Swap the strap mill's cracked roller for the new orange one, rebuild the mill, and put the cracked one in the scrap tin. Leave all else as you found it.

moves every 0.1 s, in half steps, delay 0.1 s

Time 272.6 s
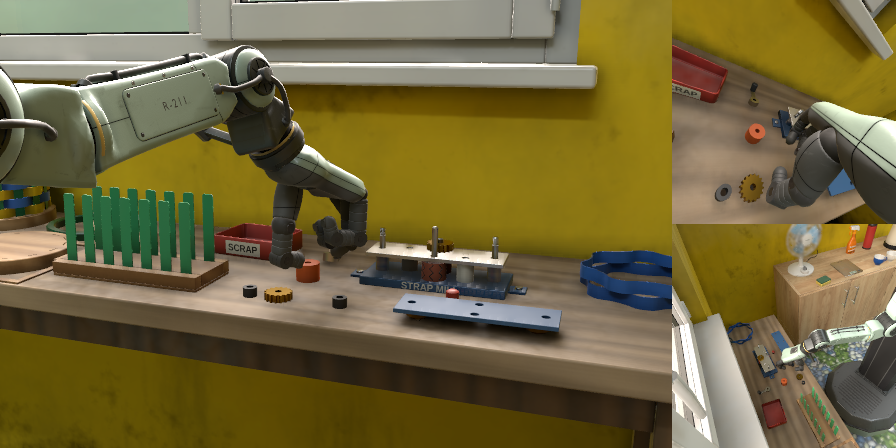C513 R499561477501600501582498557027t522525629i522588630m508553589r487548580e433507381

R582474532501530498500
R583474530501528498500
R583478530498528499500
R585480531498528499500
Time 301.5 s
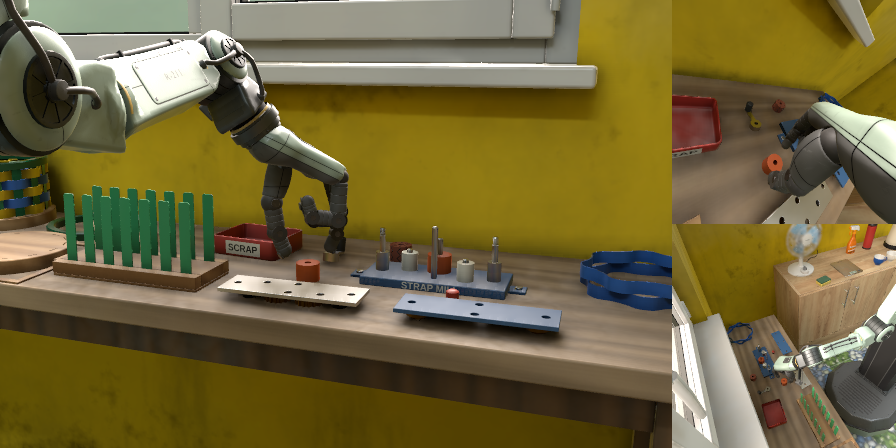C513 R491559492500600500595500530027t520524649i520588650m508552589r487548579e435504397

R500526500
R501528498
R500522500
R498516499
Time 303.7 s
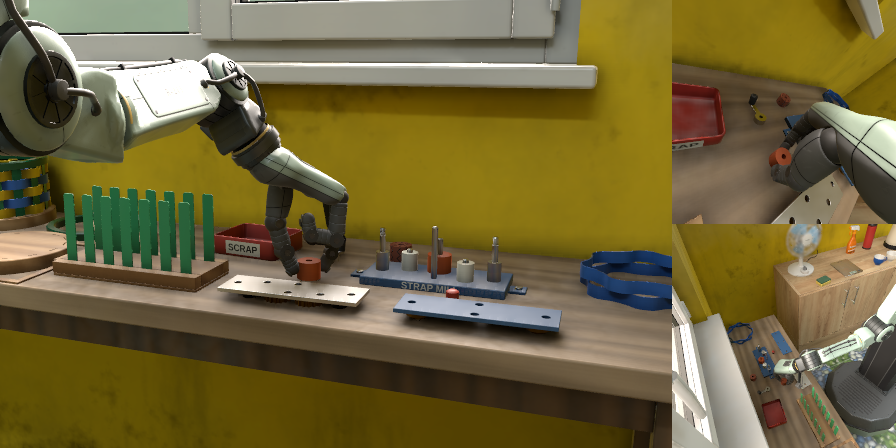C513 R491565491500600500595500530011t519535648i521579650m508552585r487548575e435504397

R511456497m500500496r500500497
R533444493m500500496r500501497
R560440489m500500496r500501497
R578444485
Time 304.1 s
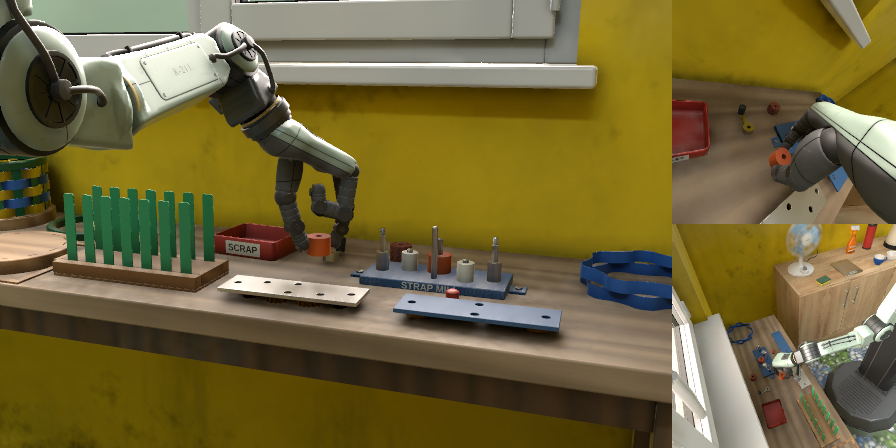C513 R498554490500600500595500530012t519535648i520579650m508552579r487549571e437503397

R588452483m500501497r500501497
R593458483
R593464482
R586470482t503517495m500501499r500502499
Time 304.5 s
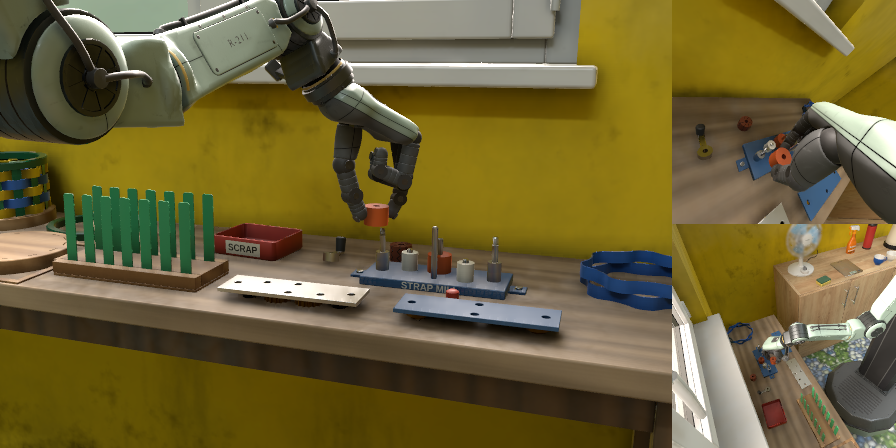C513 R518544486500600500595500531012t519535648i520579650m508553576r487550568e446501401

R575482483
R557496487
R535506494
R518510496
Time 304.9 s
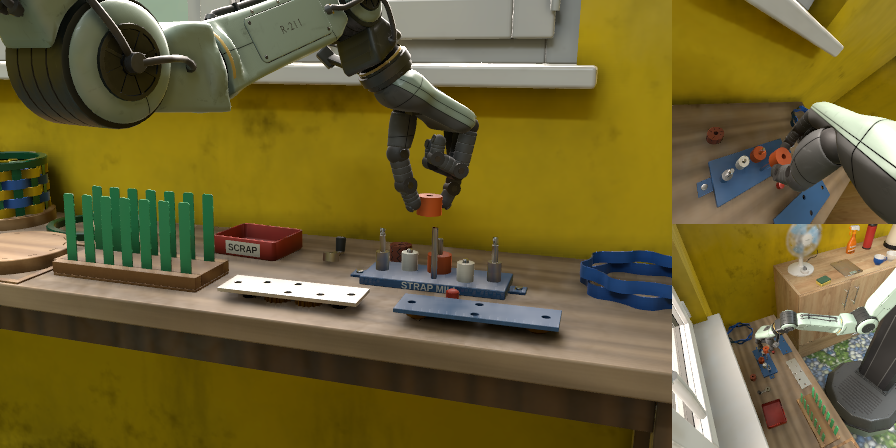C513 R531543483500600500595500531012t519536648i520580650m508554576r487552568e452498402

R505510498
R500506500
hold
hold
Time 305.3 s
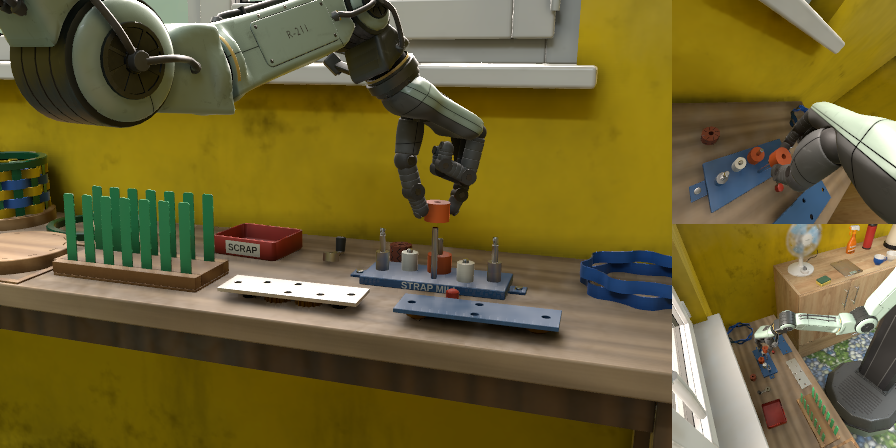C513 R532544483500600500595500530012t519536648i520579650m508554576r487552568e452498402

R500500500
hold
R500502500
R497504501
R496506500
hold
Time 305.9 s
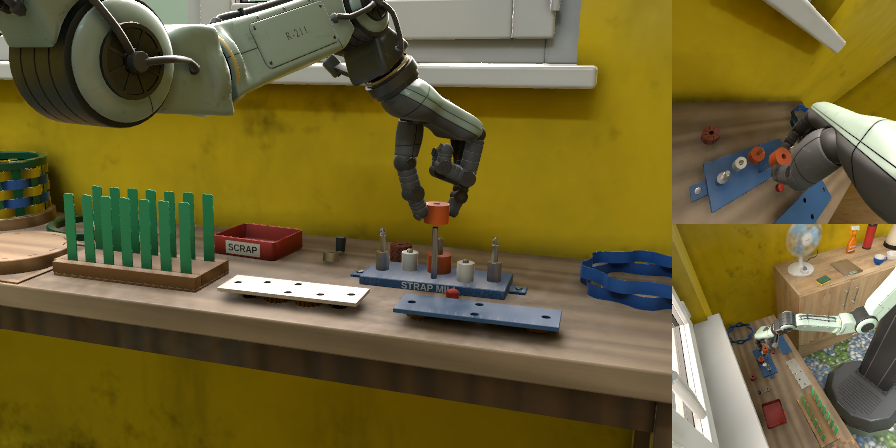C513 R532545483500600500595500530012t519536648i520579650m508554576r487552568e452499402

R500506500
R500508500
R500508500
hold
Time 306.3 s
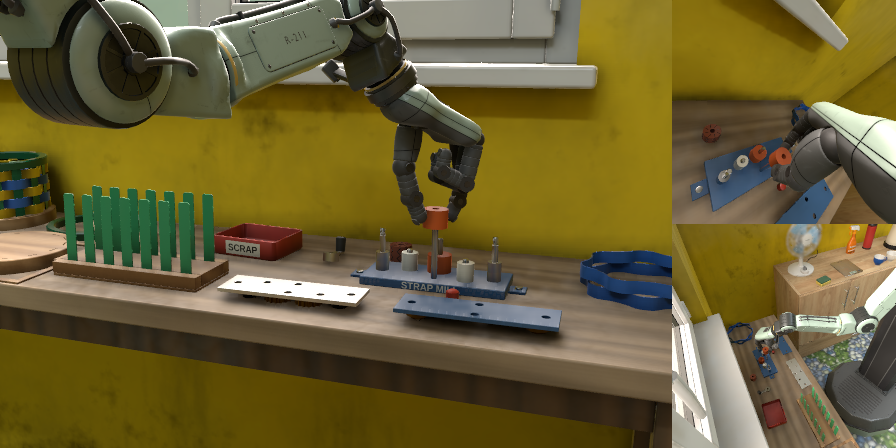C513 R532547483500600500595500530012t519536648i520579650m508554576r487552568e452499402

R500502500
hold
hold
hold
R500518500
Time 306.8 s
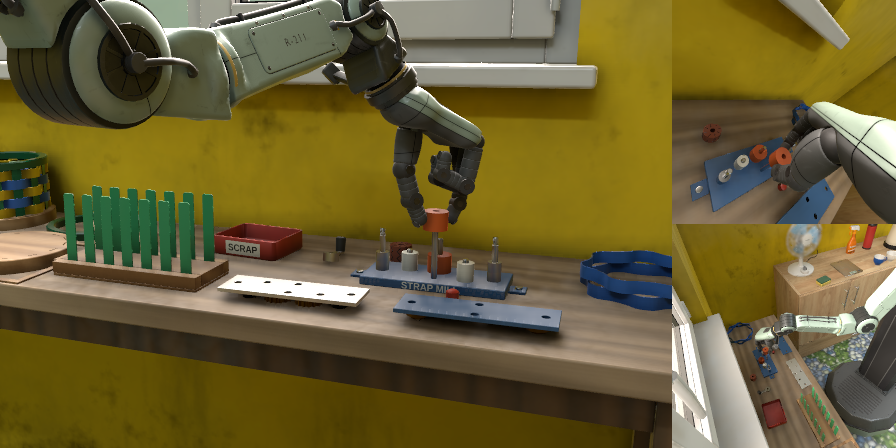C513 R532547483500600500595500530012t519536648i520580650m508554576r487552568e452499402

R500538500
R500552500
R500556500
R498548499t504517495
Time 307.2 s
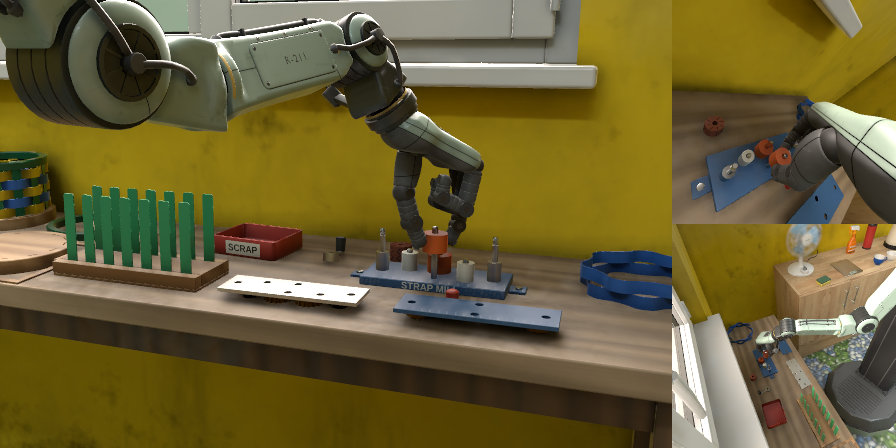C513 R532558483500600500595500530012t519535648i520579650m508554576r487552568e451499402

R498536499
R500522500
R500512500
R499508502
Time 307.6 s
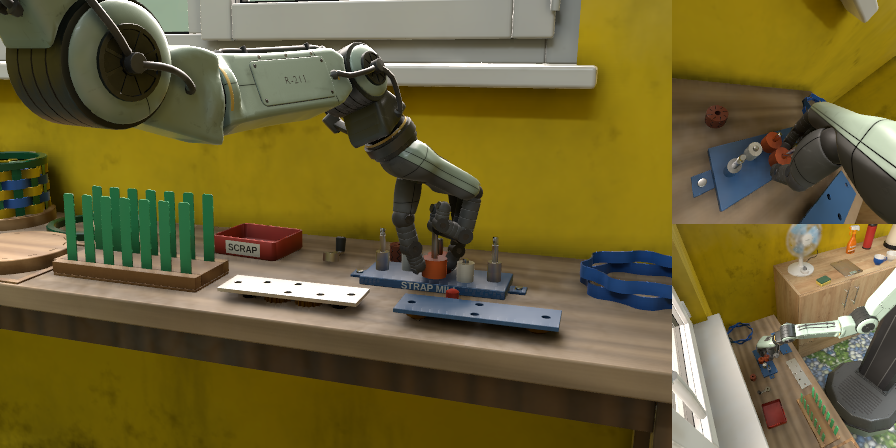C513 R532563483500600500595500530012t521536648i520580650m508554575r487552568e452499402

R499504502
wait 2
Rt502512497i502487497
Rt501504499i501496499
Rt500499500i500501500
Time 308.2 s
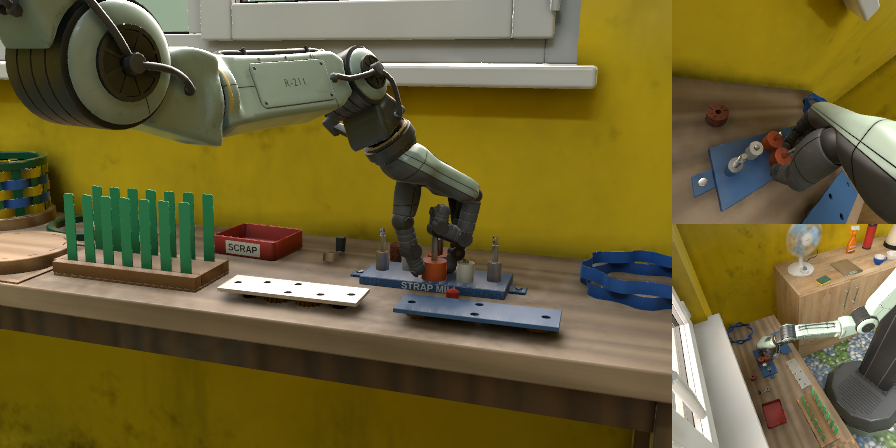C513 R532563483500600500595500530013t521535648i520580650m508554575r487552568e451499402

hold
hold
Rt500499500i500501500
Rt500497500i499503500
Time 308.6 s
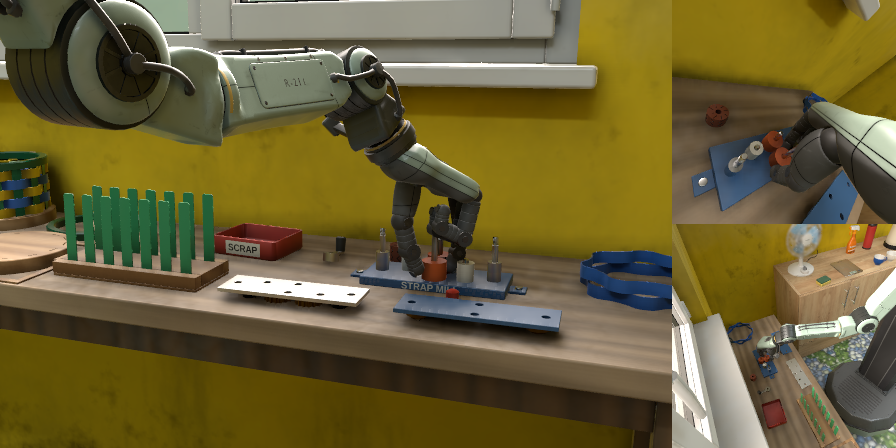C513 R532564483500600500595500530016t520533648i520582650m508554575r487552568e451499402

Rt500497500i499503500
hold
Ri500499500
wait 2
R499486502
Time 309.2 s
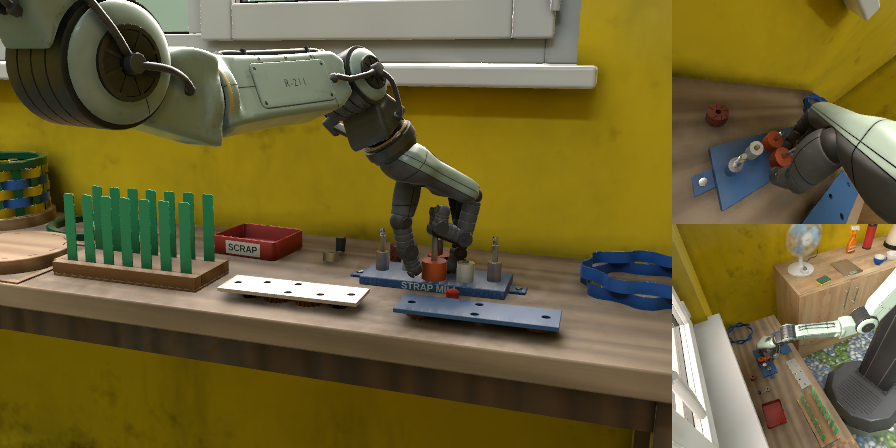C513 R532564483500600500595500530019t520531648i520583650m508554575r487552568e451499402

R500468500
R500444500
R500430500t500498500m500499504r500498504
R500436500i500501500m500499507r500499506
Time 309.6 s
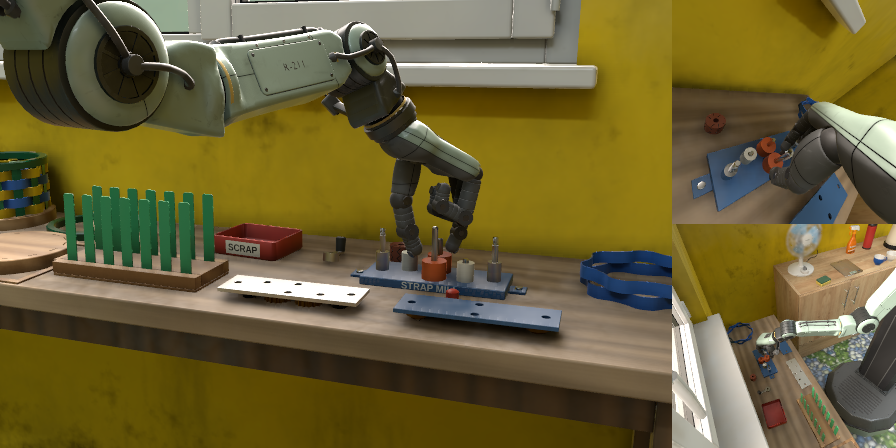C513 R532552483501600500595499531019t520530648i520583650m508554576r487551569e451499401

R500454500t499498500m500500507r500499506
R500476500m500500504r500499506
Rm500500503r500498505
Rm500500503r500498504
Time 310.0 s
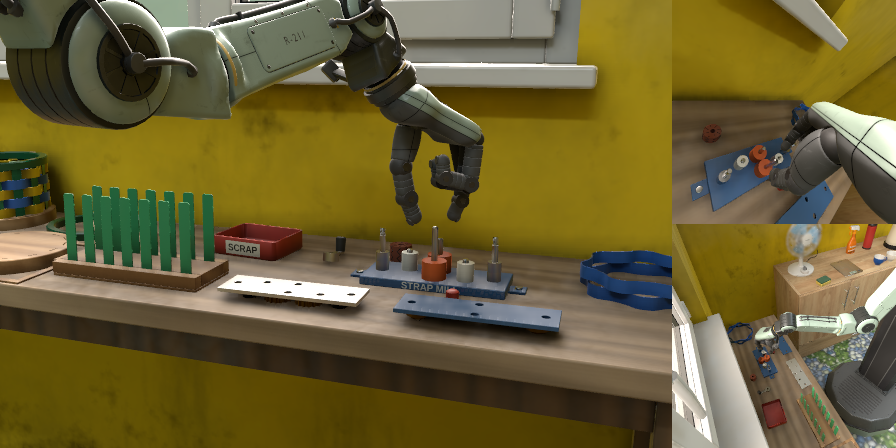C513 R531546483500600500595500531021t520528648i520584650m508553584r487549577e451499402

hold
Rm500499504
Rt500495501i500506501m499499507r500500501
Rt500483502i502518502m498505528
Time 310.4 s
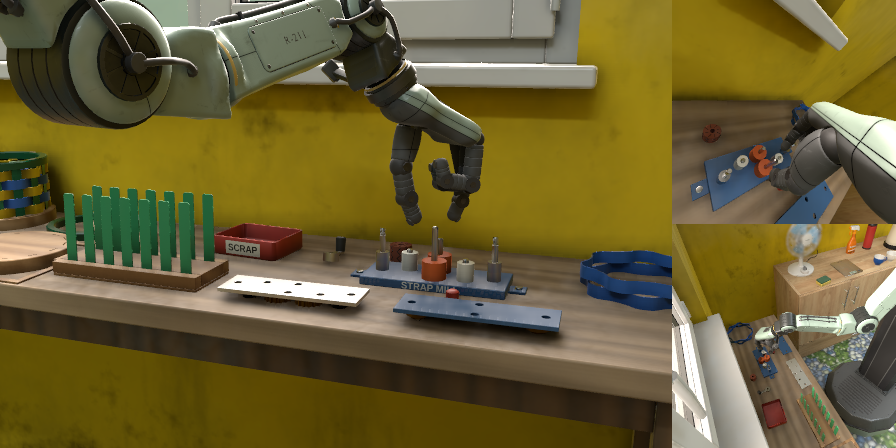C513 R532546483500600500595500530023t519527649i520586650m508552589r487548579e452499402

Rt500470501i505530501m498530551
Rt500468499i509530499m499559553
Rt500476497i504521497m501557532
Ri505510498m502539508
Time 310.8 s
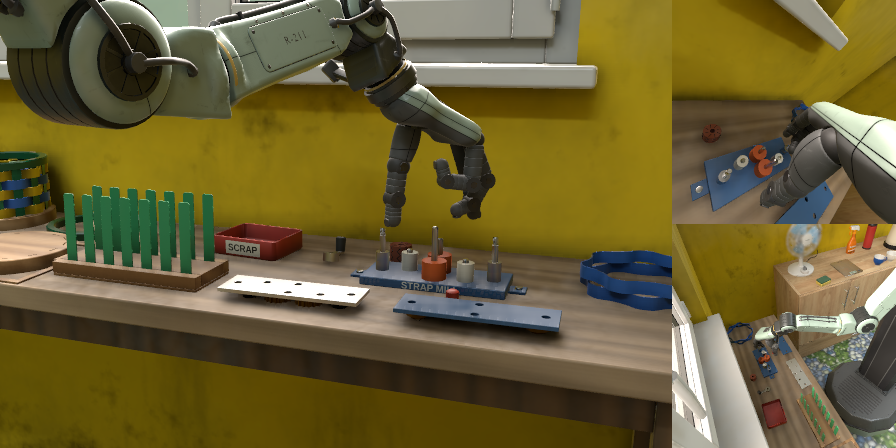C513 R532546483500600500595500530102t519492649i527621650m506605650r487548580e452499402

Ri503504499m502521500
hold
R498498499t500501500i501499500m500497499
R485488494500490500500t500504501i501495501m500489500
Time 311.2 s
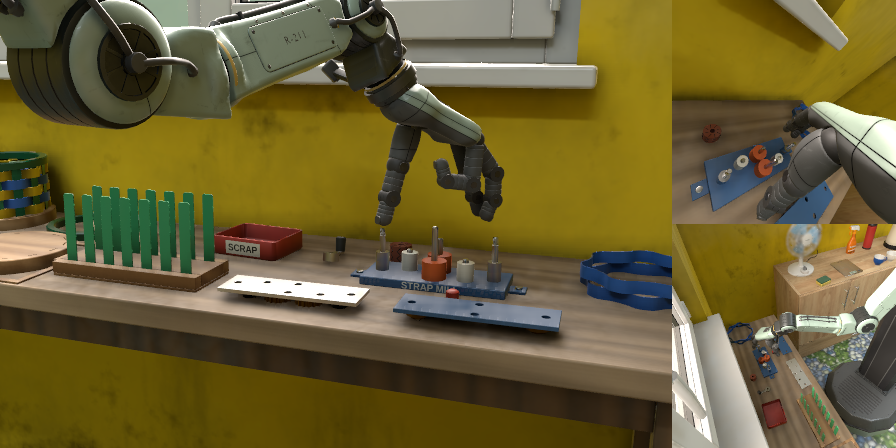C513 R531546483500600500595500530115t519488648i530624649m508623650r487548580e451499402

R465480486500478500500t500507501i500492501m500489500
R439490474502468501500t500510501i500491500m500490500
R419506469502462501500t500511500i500490500m500490500
R410518466501462498500t500510500i500490500m500490500
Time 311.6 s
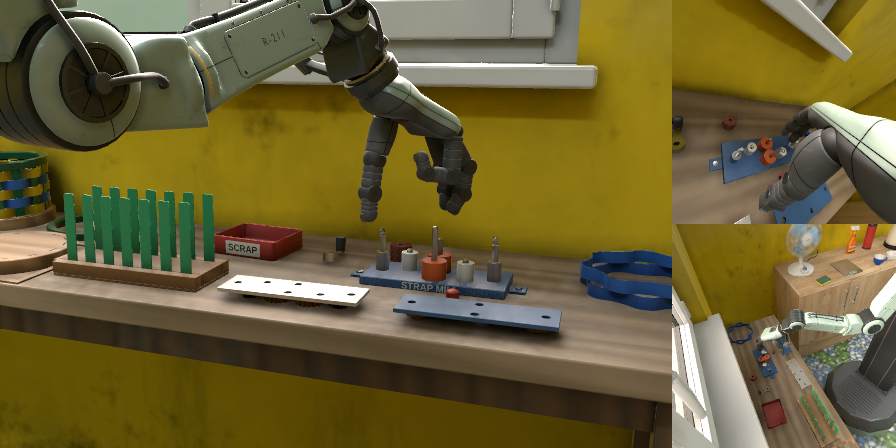C513 R519544478500600501586499551092t520499649i531613650m508608650r487548580e444504392

R410524466500460500500t500510500i500490500m500495500
R414532466500460500500t500510500i500490500m500495500
R420538467502460501500t500504500i500500499
R433544473502460501500t501518499i500493500m500488498r500500497
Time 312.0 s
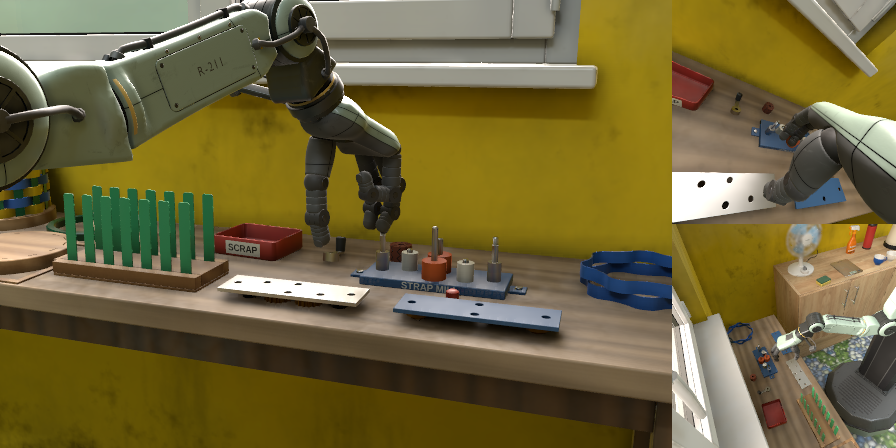C513 R500551471502600501567498575072t520510649i531602650m508601650r487548580e432508376

R449546480502462501500t500500499i500498500m500498500r500501500
R473540488499462502500t500499500i500499500r500500501
R489530494499462502500i500501500
R498520499502472501500m500502500
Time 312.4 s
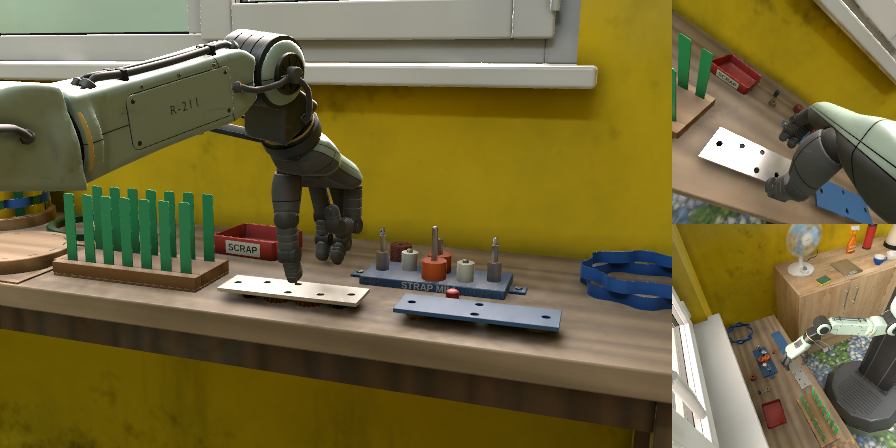C513 R493559468501600502542498591067t520513649i531600650m508598650r487548580e429508372

R498514499502482501500i500499500
hold
R500500500500498500500
hold
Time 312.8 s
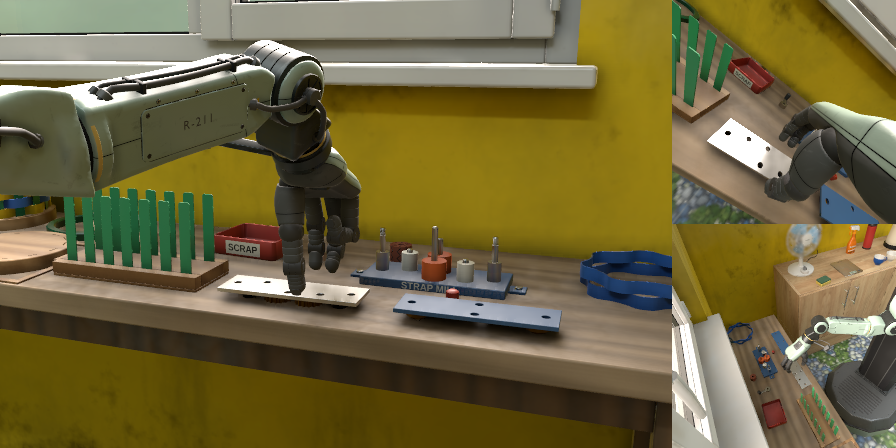C513 R492561468501600503534497594068t520513649i531599650m508599650r487548580e429508372

hold
R500516500500498500500
R500530500
R500528500500498500500
R500518500
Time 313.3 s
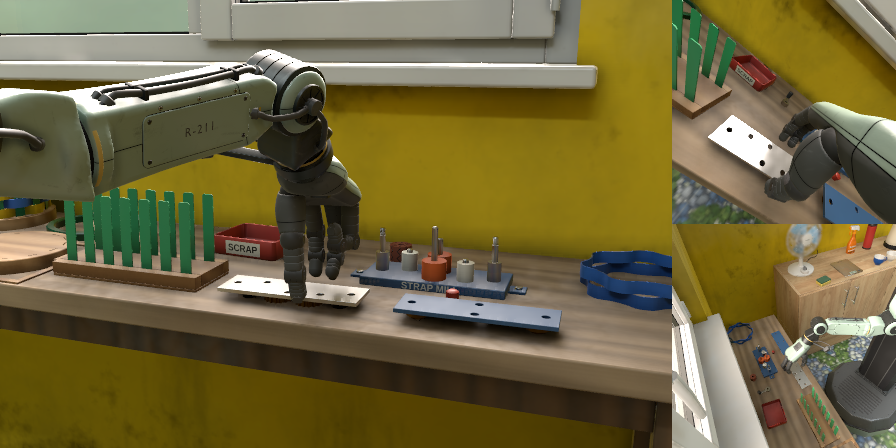C513 R493565468501600502533497594068t520513649i531599650m508599650r487548580e429508372

hold
R498502499
hold
hold
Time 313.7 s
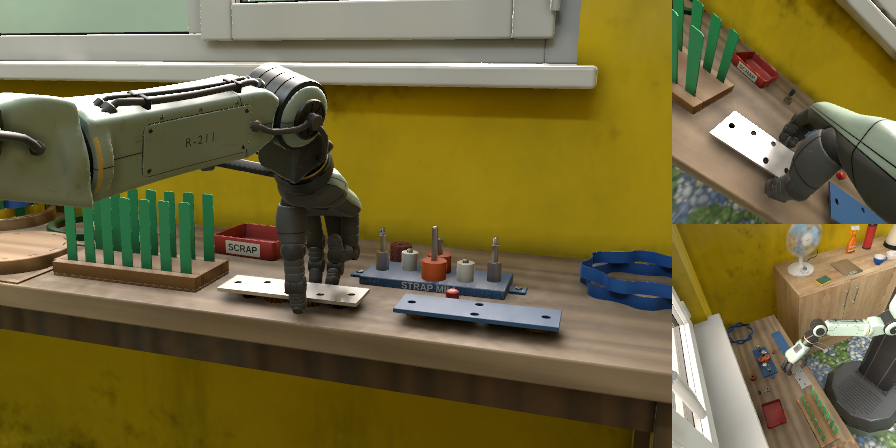C513 R492567468501600503532497595068t520513649i531599650m508599650r487548580e429508372

Rt500501500i500498500m500498500
Rt500505500i500495500m500495500
Ri500495500
Rt500504500i500495500m500495500
Rt500504500i500495500m500495500
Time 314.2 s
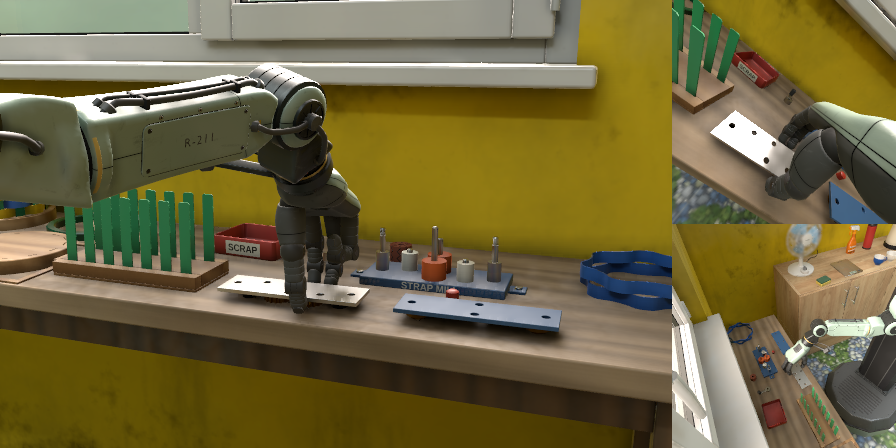C513 R492567468501600503532497595059t520517649i531595650m508595650r487548580e429508372

Rt500504500i500495500m500495500
Rt500504500i500495500m500495500
Rt500507499i500497499m500497499r500500499
Rt501522496i499491498m500492497r500500497
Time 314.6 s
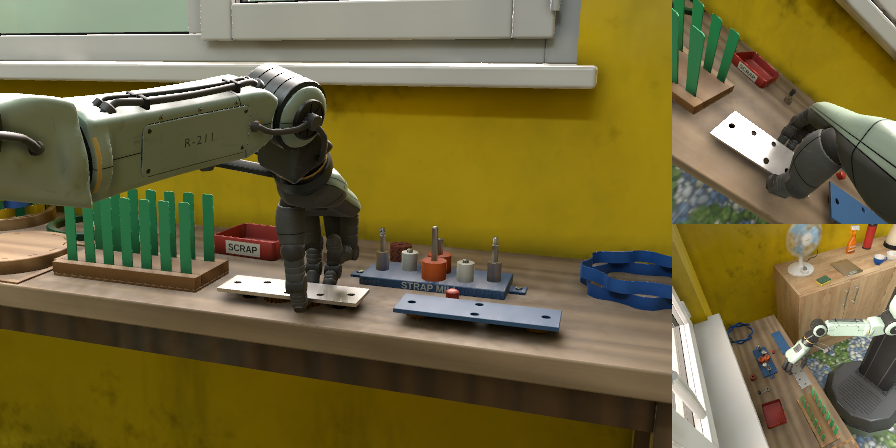C513 R492567468501600503533497595053t520518649i531590650m508590650r487548580e429508372

Rt503535491i499485497m499485495r500500496
Rt503538490i498482497m499483495r500500496
R500492500t503538490i498480496m499481495r500500496
R502482501i498479495r500500497
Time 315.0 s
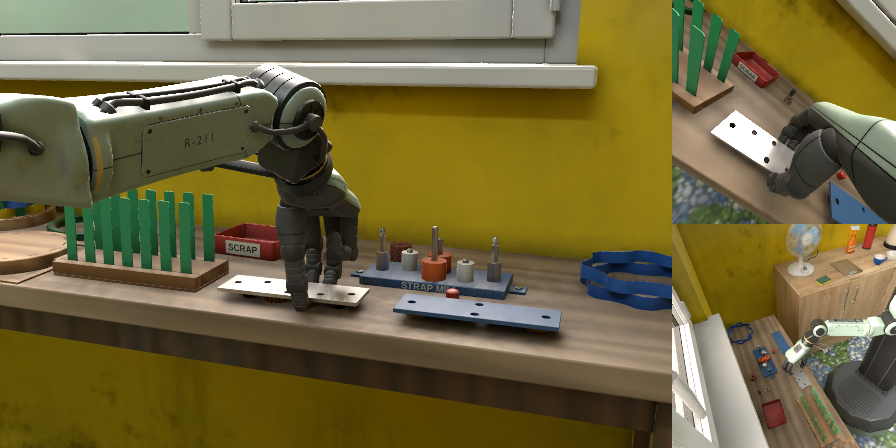C513 R492567468501600503532497595050t520521649i530590650m508590649r487548575e429508372

R512468504t503538489r500500497
R525456509i499480496r500501497
R549450519
R571452528501502503500r500501497
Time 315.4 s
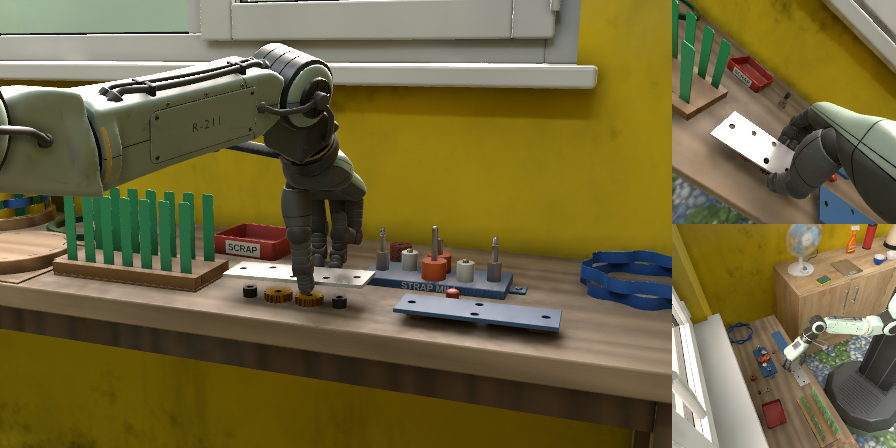C513 R496559469501600503532497595049t520521649i531590650m508590650r487549571e433508376

R581456531
R583460530
R583462530r500502499
R583464530500502500500
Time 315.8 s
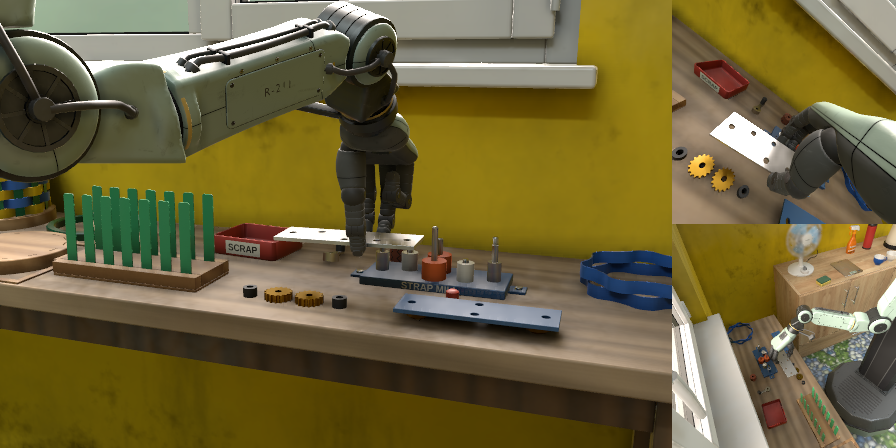C513 R514550476499600503533497594049t520521649i531590650m508590650r487550569e448504388

R585468531
R584476533502502501500
R572490527
R551502518
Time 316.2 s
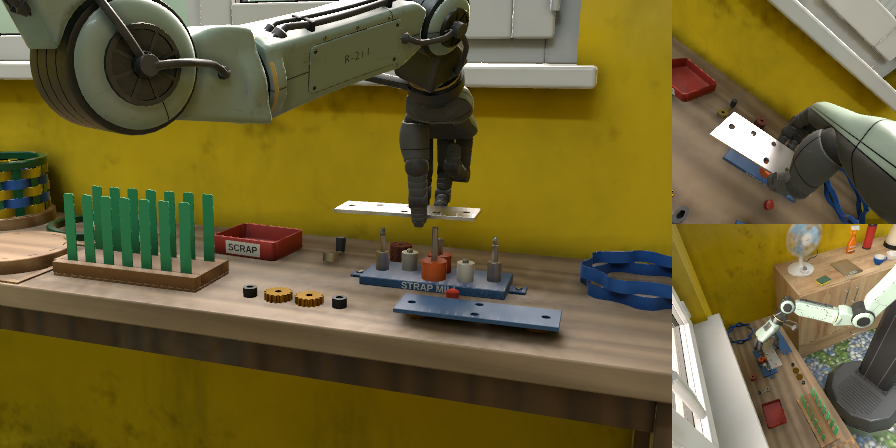C513 R533544483498600503534497594049t520521649i531590650m508590650r487552568e463496398

R528512510500500500500
R513516505502502501500
R504514500
R502508501
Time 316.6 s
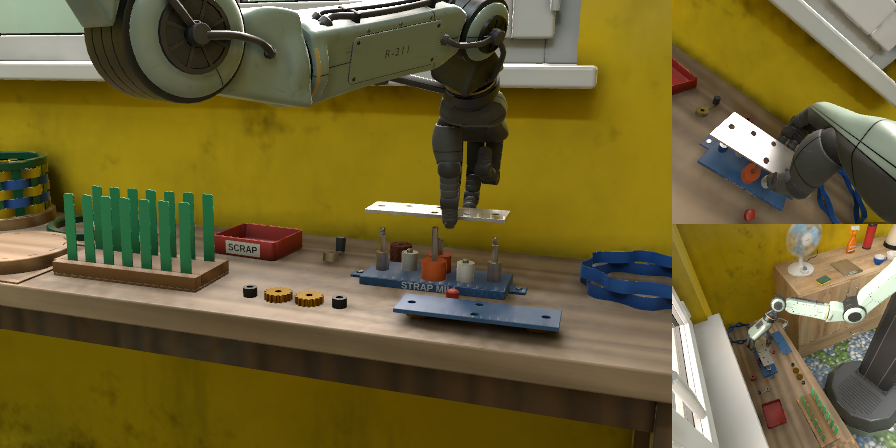C513 R539547485497600504535498594049t520521649i531590650m508590650r487552568e467494400

R500504500
hold
hold
hold
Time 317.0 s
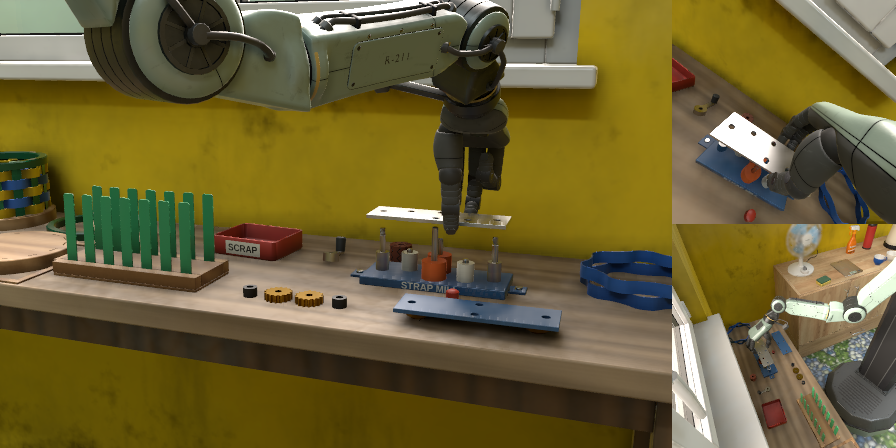C513 R539548485498600504535497594049t520521649i531590650m508590650r487552568e467494400

R499502502
R499506502
R498508499
R498508499
R500506500
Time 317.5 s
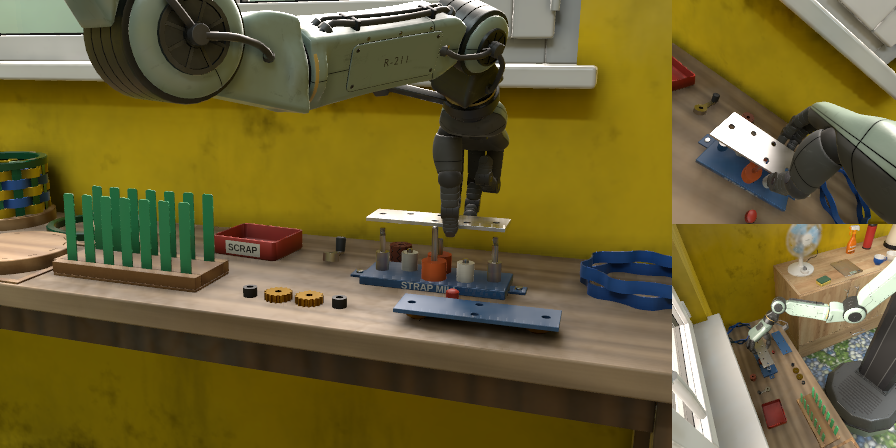C513 R539549485498600504535497594049t520521649i531590650m508590650r487552568e466494400

R500504500
hold
hold
hold
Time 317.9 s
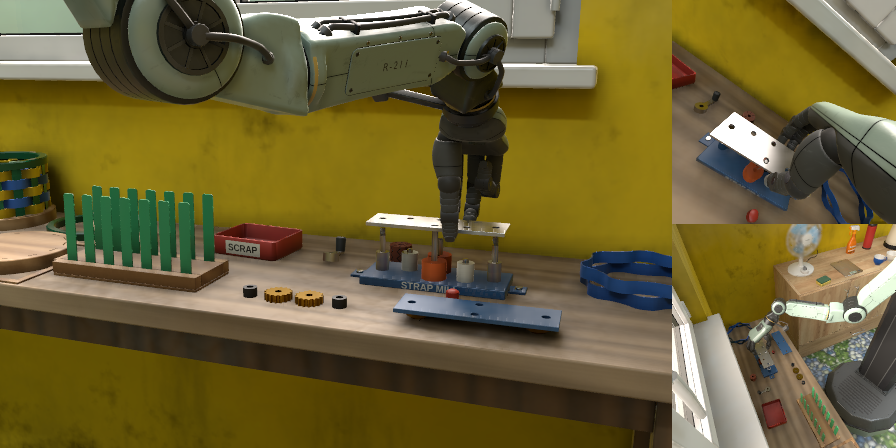C513 R539550485498600504535497594049t520521649i531590650m508590650r487552568e466494400

R500508500
R500516500
R500514500
hold
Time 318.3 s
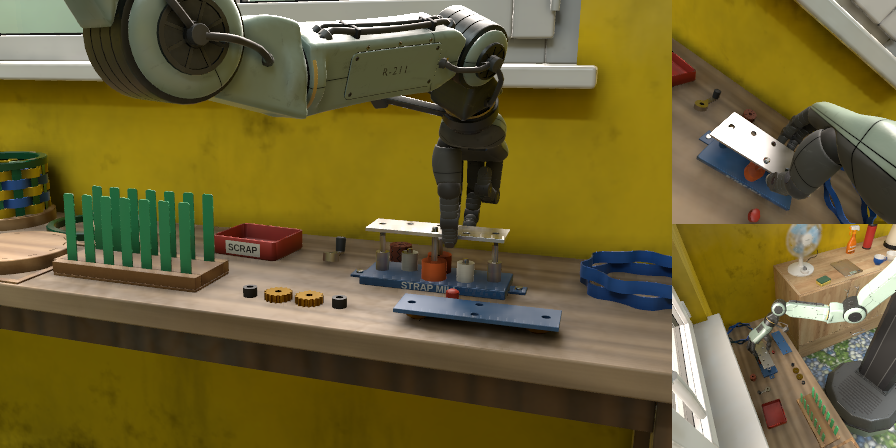C513 R539553485498600504535497594049t520521649i531590650m508590650r487552568e467494400

hold
Rt504538489i497479495m500481494r499500499
hold
hold
R500508500
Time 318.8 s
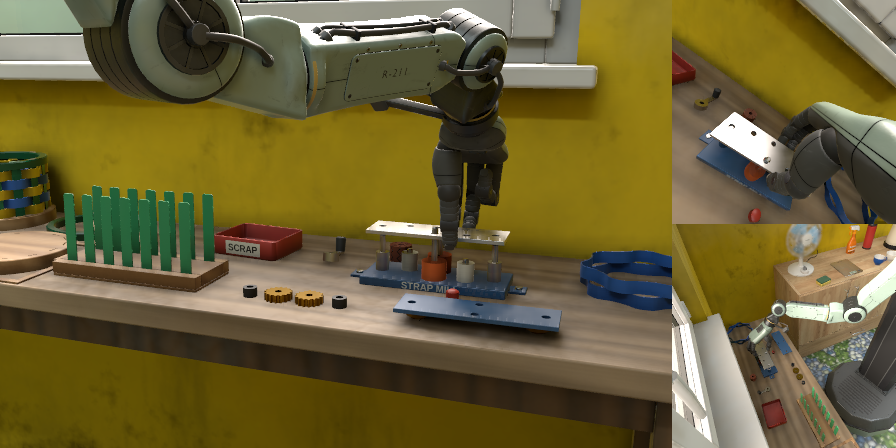C513 R539553485498600504535497594049t520521649i530590650m509590650r486552567e467494400

R500516500
R498512499
R500504500
R500500500
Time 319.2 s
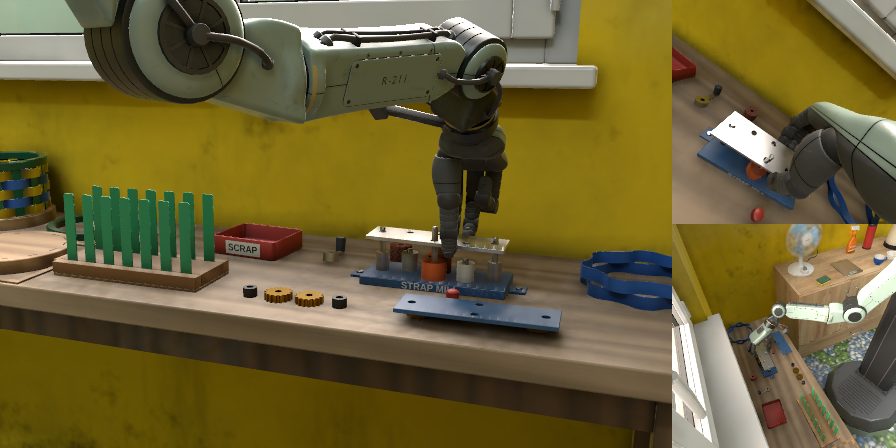C513 R539556485498600504535497594049t520521649i530590650m509590650r486552567e467494400

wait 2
R500500500
R500500500500498500500
hold
R503498499
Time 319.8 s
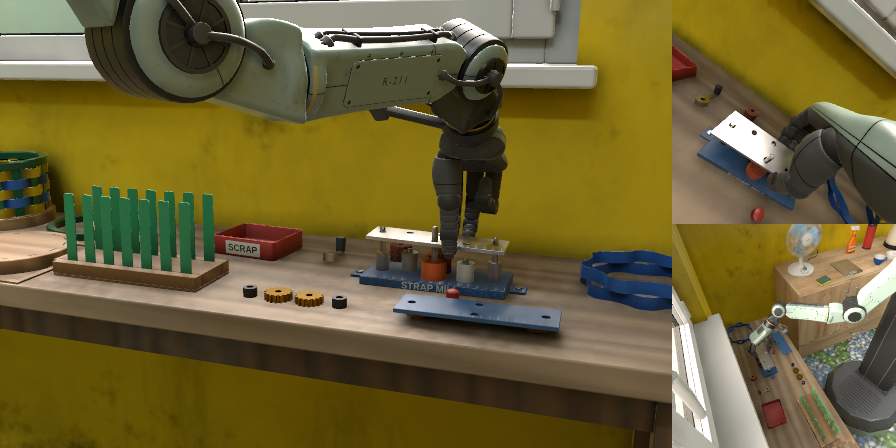C513 R539556485498600504534497594049t520521649i530590650m509590650r486552567e467494400

hold
hold
R497500501
hold
hold
